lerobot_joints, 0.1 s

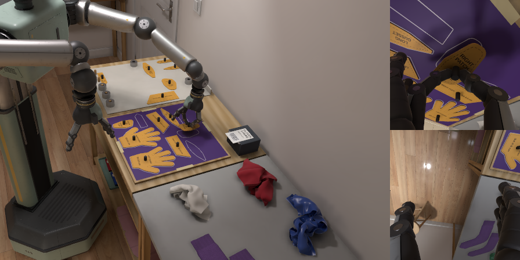R joints 138 47 -131 111 -77 28 85, 491 -303 338, -1 0 -100, 50 87 0, 126, tips 0 -75 145, 23 74 147, 0 74 147, -23 74 147. L joints 89 14 -133 39 -57 42 -67, 677 251 71, -8 -15 -99, 98 -20 -5, 8, tips 0 14 145, 23 -79 145, 0 -11 146, -23 -78 145. Torso joints 793. Base. Camera 1064 -1123 1197, -19 75 -63, 94 32 10
{"right_j1.pos": 138.1, "right_j2.pos": 47.1, "right_j3.pos": -130.6, "right_j4.pos": 110.7, "right_j5.pos": -77.1, "right_j6.pos": 28.0, "right_j7.pos": 85.3, "right_grip.pos": 100, "right_thumb_x.pos": 0.0, "right_thumb_y.pos": -75.3, "right_thumb_z.pos": 145.1, "right_index_x.pos": 23.0, "right_index_y.pos": 73.6, "right_index_z.pos": 146.7, "right_middle_x.pos": 0.0, "right_middle_y.pos": 73.6, "right_middle_z.pos": 146.7, "right_ring_x.pos": -23.0, "right_ring_y.pos": 73.6, "right_ring_z.pos": 146.7, "left_j1.pos": 88.7, "left_j2.pos": 14.4, "left_j3.pos": -133.5, "left_j4.pos": 38.6, "left_j5.pos": -56.8, "left_j6.pos": 41.5, "left_j7.pos": -66.7, "left_grip.pos": 6, "left_thumb_x.pos": 0.0, "left_thumb_y.pos": 14.4, "left_thumb_z.pos": 144.7, "left_index_x.pos": 23.0, "left_index_y.pos": -79.5, "left_index_z.pos": 144.7, "left_middle_x.pos": 0.0, "left_middle_y.pos": -11.2, "left_middle_z.pos": 146.4, "left_ring_x.pos": -23.0, "left_ring_y.pos": -77.7, "left_ring_z.pos": 144.9, "t1.pos": 793.4, "forward.pos": 0.0, "left.pos": 0.0, "turn_left.pos": 0.0}

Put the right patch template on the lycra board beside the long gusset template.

{"right_j1.pos": 138.1, "right_j2.pos": 47.1, "right_j3.pos": -130.5, "right_j4.pos": 110.8, "right_j5.pos": -77.1, "right_j6.pos": 28.0, "right_j7.pos": 85.3, "right_grip.pos": 100, "right_thumb_x.pos": 0.0, "right_thumb_y.pos": -75.3, "right_thumb_z.pos": 145.1, "right_index_x.pos": 23.0, "right_index_y.pos": 73.6, "right_index_z.pos": 146.8, "right_middle_x.pos": 0.0, "right_middle_y.pos": 73.6, "right_middle_z.pos": 146.8, "right_ring_x.pos": -23.0, "right_ring_y.pos": 73.6, "right_ring_z.pos": 146.8, "left_j1.pos": 86.7, "left_j2.pos": 12.4, "left_j3.pos": -134.5, "left_j4.pos": 35.8, "left_j5.pos": -55.4, "left_j6.pos": 42.5, "left_j7.pos": -66.6, "left_grip.pos": 0, "left_thumb_x.pos": 0.0, "left_thumb_y.pos": 1.8, "left_thumb_z.pos": 139.7, "left_index_x.pos": 23.0, "left_index_y.pos": -79.9, "left_index_z.pos": 144.5, "left_middle_x.pos": 0.0, "left_middle_y.pos": 7.8, "left_middle_z.pos": 137.4, "left_ring_x.pos": -23.0, "left_ring_y.pos": -78.1, "left_ring_z.pos": 144.7, "t1.pos": 793.6, "forward.pos": 0.0, "left.pos": 0.0, "turn_left.pos": 0.0}
